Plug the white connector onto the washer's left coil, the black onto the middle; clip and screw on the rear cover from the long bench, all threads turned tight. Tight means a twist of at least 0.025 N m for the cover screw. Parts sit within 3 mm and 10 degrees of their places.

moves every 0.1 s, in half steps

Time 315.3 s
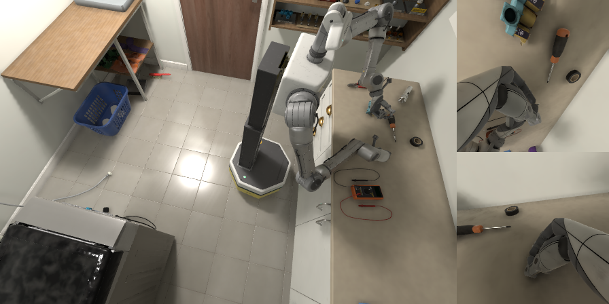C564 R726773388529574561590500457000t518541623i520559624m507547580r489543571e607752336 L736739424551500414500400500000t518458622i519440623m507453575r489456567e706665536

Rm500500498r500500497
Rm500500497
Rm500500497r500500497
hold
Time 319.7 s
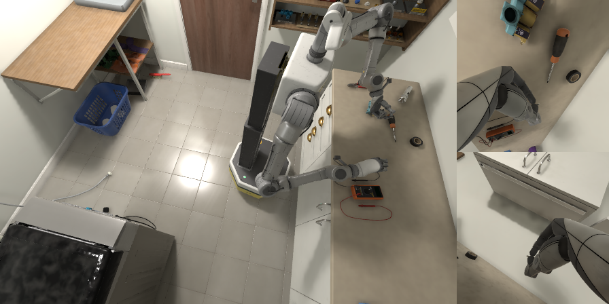C564 R690731346586550510549413505000t518541623i519559624m507547575r489544566e552752329 L736739424551500414500400500000t518458622i519440623m507453575r489456567e706665536

B496494495
B493490490
B490485486
B488481482
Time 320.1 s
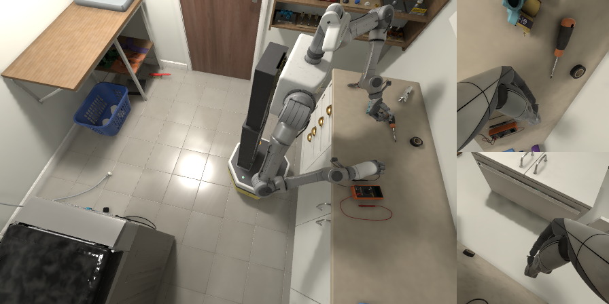C564 R684731341586550507550413504000t518541623i519559624m507547575r489544566e545752328 L732739418548500412500400500000t518458622i519440623m507453575r489456567e704665530

B485477479
B482474475
B479470471
B476466467
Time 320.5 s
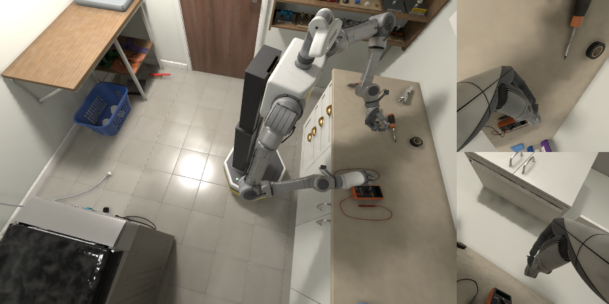C564 R665731327587550501550413500000t518541623i519559624m507547575r489544566e526752324 L719739400542500409500400500000t518458622i519440623m507453575r489456567e699665514

B474462464
B472459461
B469456458
B467453455
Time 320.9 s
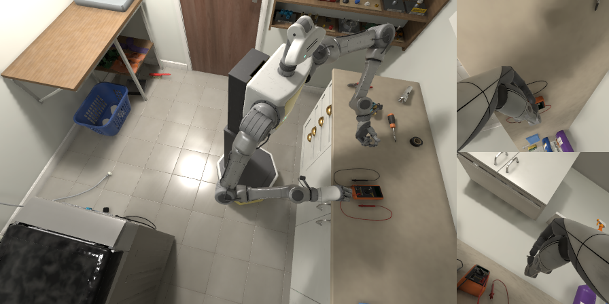C564 R634731307586550491550413495000t518541623i519559624m507547575r489544566e495752320 L696739374531500405500400500000t518458622i519440623m507453575r489456567e689665490

B465450452
B463448450
B461447448
B460444446
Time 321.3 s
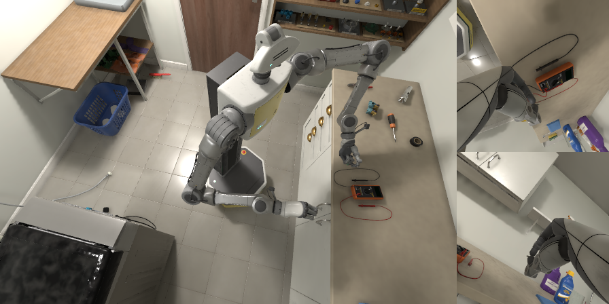C564 R591731288584550479548413487000t518541623i519559624m507547575r489544566e456752321 L662739345517500401500400500000t518458622i519440623m507453575r489456567e672665461

B459443444
B457441442
B456440441
B455438440
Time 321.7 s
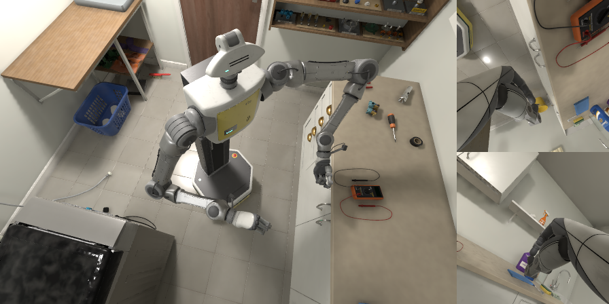C564 R539732274579550465545413479000t518541623i519559624m507547575r489544566e411752329 L618739318500500400500400500000t518458622i519440623m507453575r489456567e648665430

B455437439
B455438440
B455437439
B455438440
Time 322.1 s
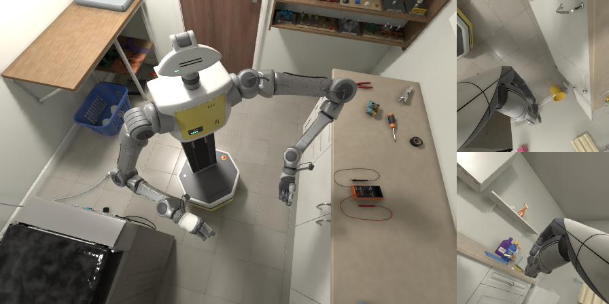C564 R481731268572550451541413472000t518541623i519559624m507547575r489544566e365752346 L567739298482500402500400500000t518458622i519440623m507453575r489456567e617665403

R500498504498502501500 B455438440
B455439440
B456440441
B457441442
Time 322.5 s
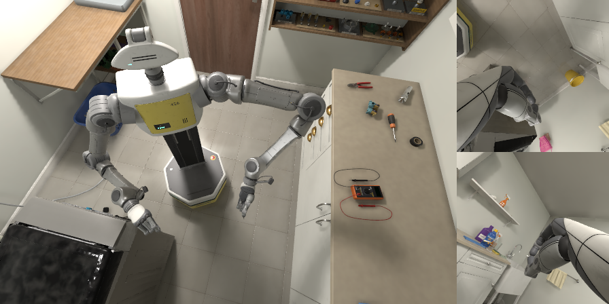C564 R424732274561550439535413465000t518541623i519559624m507547575r489544566e324752370 L514739287465500406500400500000t518458622i519440623m507453575r489456567e582665382

B459443444
B460445446
B462446448
B464448451
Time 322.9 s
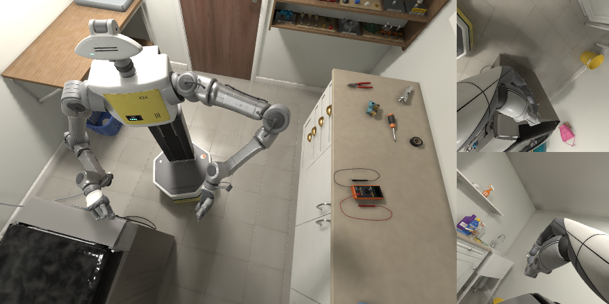C564 R374732287551550430529413460000t518541623i519559624m507547575r489544566e291752398 L465739286451500413500400500000t518458622i519440623m507453575r489456567e547665369

B465451453
B467454456
B470457458
B473461462
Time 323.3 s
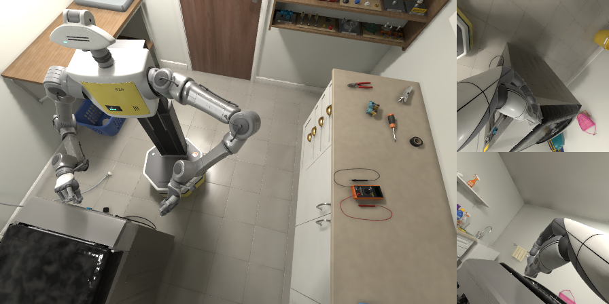C564 R335731304541550424524413456000t518541623i519559624m507547575r489544566e267752425 L425739291440500420500400500000t518458622i519440623m507453575r489456567e517665362

B474464465
B477467468
B480470471
B483474476
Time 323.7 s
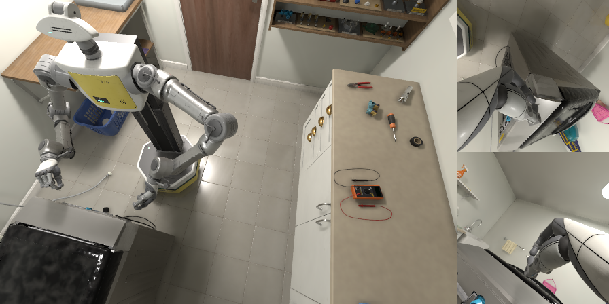C564 R308731319534550420519413454000t518541623i519559624m507547575r489544566e252752446 L396739298432500426500400500000t518458622i519440623m507453575r489456567e495665359

B485478480
B488482483
B491487487
R503498501 B494491491
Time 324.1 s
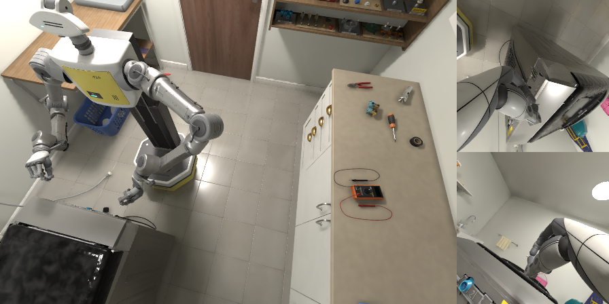C564 R294731329529550418517413453000t518541623i519559624m507547575r489544566e245752458 L381739302429500430500400500000t518458622i519440623m507453575r489456567e483665359

B497495495
hold
hold
hold
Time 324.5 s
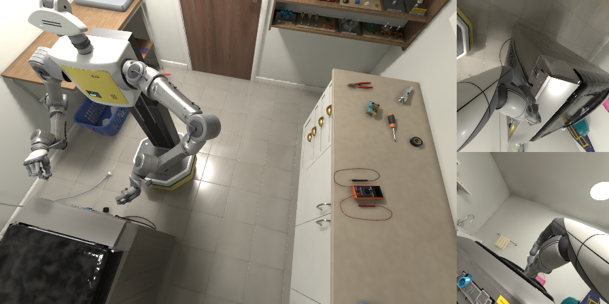C564 R292732330529550418517413453000t518541623i519559624m507547575r489544566e244752460 L379739303428500431500400500000t518458622i519440623m507453575r489456567e481665359

hold
hold
hold
hold
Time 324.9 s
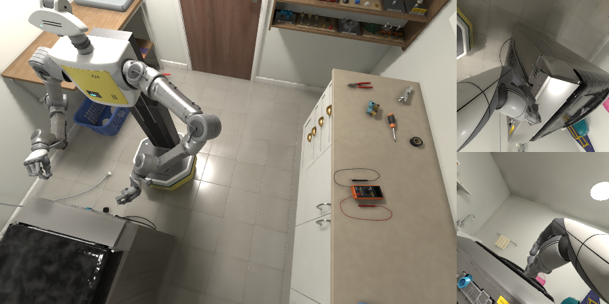C564 R292731330529550418517413453000t518541623i519559624m507547575r489544566e244752460 L379739303428500431500400500000t518458622i519440623m507453575r489456567e481665359

hold
R514500496501498502500 L498514504
R530502488502496506500 L494534506500502500500
R556508473505494511500 L491564508
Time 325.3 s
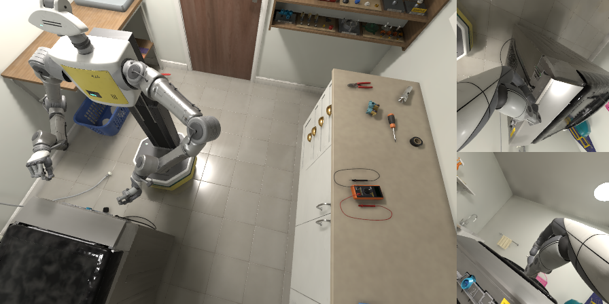C564 R296732328528551419520414453000t518541623i519559624m507547575r489544566e243752457 L378744304427500431500400500000t518458622i519440623m507453575r489456567e480668358

R578512462507492515500 L488586510500504500500
R591514456506488517500 L486602511500504500500
R595514455507488519500 L486606511500504500500
R598512456509488518500 L485600510500504500500
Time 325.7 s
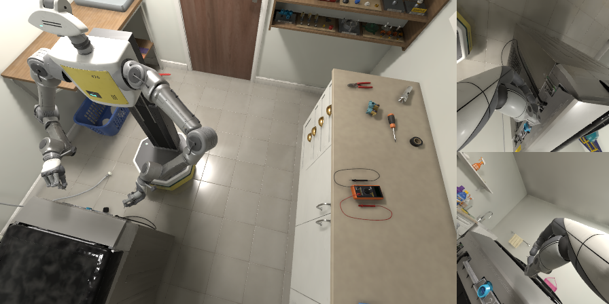C564 R316736318527559424534420450000t518541623i519559624m507547575r489544566e240749437 L375766305426500433500400500000t518458622i519440623m507453575r489456567e477686357

R596512457509488518500e498468375 L485586503
R596512457508488516500e509464378 L486558485502502499500
R595514455507488519500e522464379 L486530471
R598514453507486519500e532462380 L490510466
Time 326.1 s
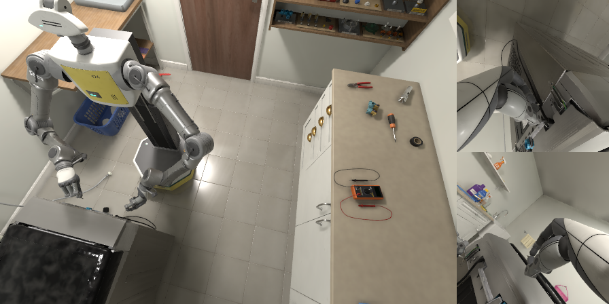C564 R336739309525566429548428450000t518541623i519559624m507547575r489544566e243743412 L372777301425500434500400499000t518458622i519440623m507453575r489456567e472698357

R601514454509486518500 L492502472500500500500
R599512455509488518500 L495496482
R598512456507488519500 L496496491
R595512455509488518500
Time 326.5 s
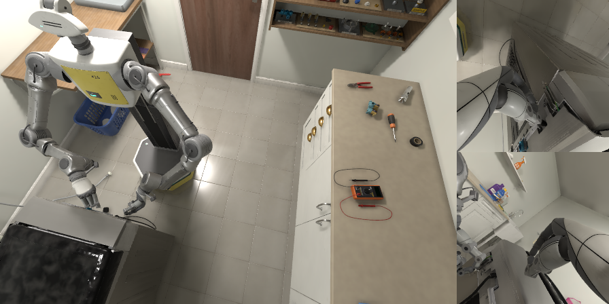C564 R356743299521573435562439451000t518541623i519559624m507547575r489544566e254735390 L371777297425500434500400499000t518458622i519440623m507453575r489456567e471699356

R587510454508488516500e563446409
R563508447506490513500e554448425
R536504441503494508500e542456444
R508500435502496503500e532466461
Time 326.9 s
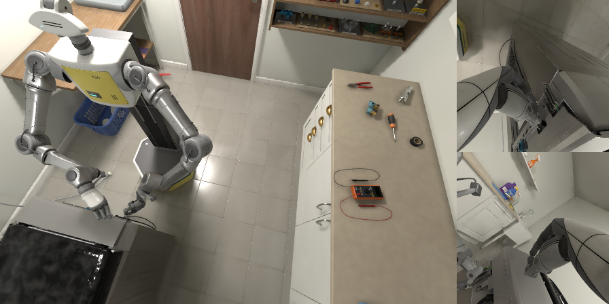C564 R368745287518577439569446453000t518541623i519559624m507547575r489544566e265725374 L371777297425500434500400499000t518458622i519440623m507453575r489456567e470699356

R491498434e522472471
R485498448
R488496467
R494496487
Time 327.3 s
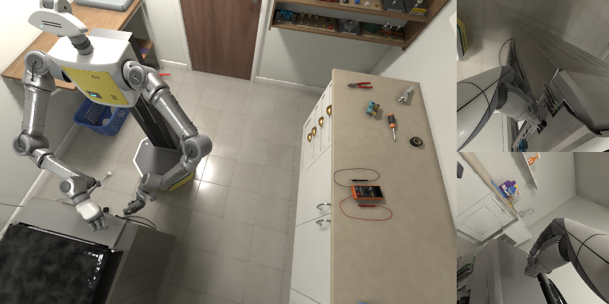C564 R366745276519578440570446453000t518541623i519559624m507547575r489544566e268721370 L371777297425500434500400499000t518458622i519440623m507453575r489456567e470699356

hold
hold
R497498509496502498500
R492498517490502495500
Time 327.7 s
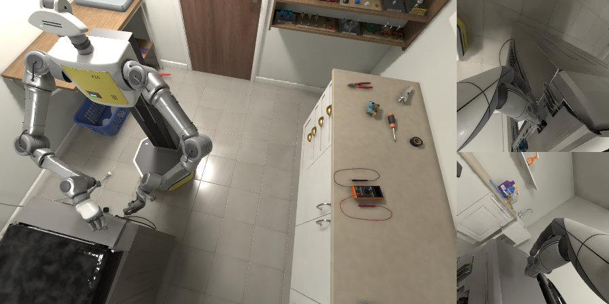C564 R366745277519576438569445453000t518541623i519559624m507547575r489544566e268722371 L371777297425500434500400499000t518458622i519440623m507453575r489456567e470699356

R486500530482500490500
R480498539474500486500
R475498547470500483500
R475500550468500483500
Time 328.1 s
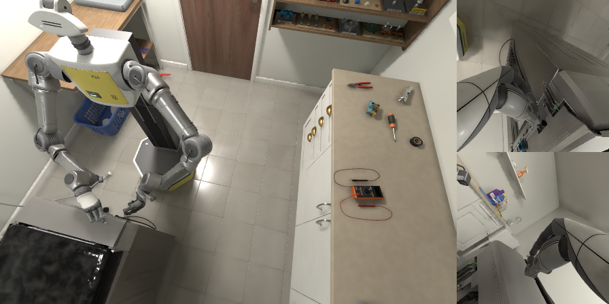C564 R362744285526562426563431465000t518541623i519559624m507547575r489544566e269739386 L371777297425500434500400499000t518458622i519440623m507453575r489456567e470699356

R474500548466502484500
R473504546466502484500
R473504546468502483500
R472506549468502483500
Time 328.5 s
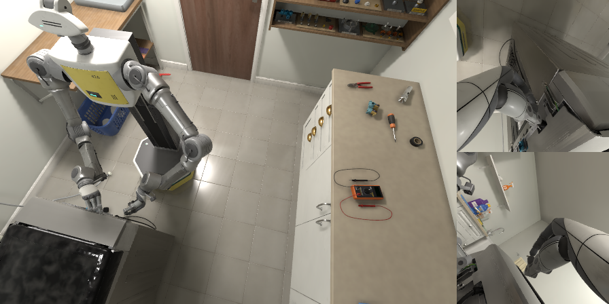C564 R358744294532540414554418482000t518541623i519559624m507547575r489544566e288760413 L371777297425500434500400499000t518458622i519440623m507453575r489456567e471699356

R473504546468502483500e609532591
R476502540470502483500e577516564
R482500531478502488500e547506539
R487500520486502493500e526502521
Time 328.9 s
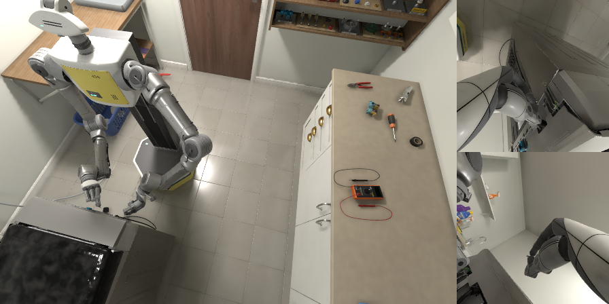C564 R354744301534520408545411497000t518541623i519559624m507547575r489544566e304764429 L371777297425500434500400499000t518458622i519440623m507453575r489456567e470699356

R492500510492502495500e513500509
R496498505e506500501
hold
hold
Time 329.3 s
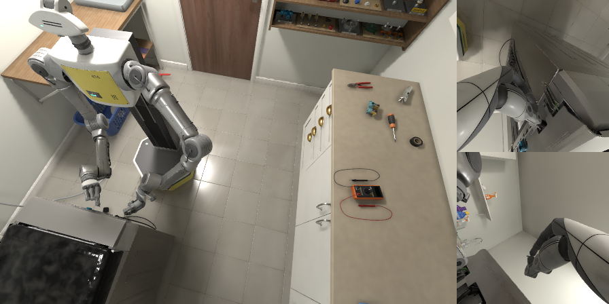C564 R353744302534518408544410499000t518541623i519559624m507547575r489544566e305764430 L371777297425500434500400499000t518458622i519440623m507453575r489456567e470699356

R499498503 L497498499492504503500
L497496495483508504500
L498498494479508504500e511554538
L500498493477508505500
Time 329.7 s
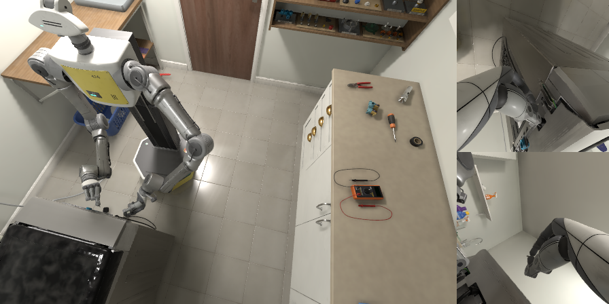C564 R353744302534518408544410499000t518541623i519559624m507547575r489544566e305764430 L371776296422491439503401511000t518458622i519440623m507453575r489456567e472706361

L501500494
L502500499494502502500
hold
hold
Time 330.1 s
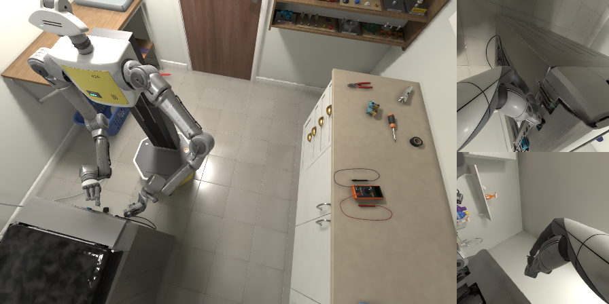C564 R353744302534518408544410499000t518541623i519559624m507547575r489544566e305764430 L371777295421487441505401515000t518458622i519440623m507453575r489456567e473713366

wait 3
L497496502
L497496499
L496496498
L496498498
